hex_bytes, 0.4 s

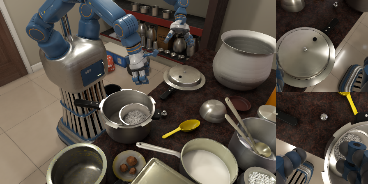R 26 474 675, 33 94 -12, -28 -3 -96, 43, tips 0 -34 116, 15 33 117, -15 32 117. L 226 476 1009, -9 69 -71, -99 -16 -3, 115, tips 0 72 116, 15 -71 117, -15 -71 117. Camera 675, 0 64 77, 100 0 0

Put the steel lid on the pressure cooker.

8A25EF8A18BF8564849F180080080080080080080080080078963196A8D474E497000800800800800800800800800800
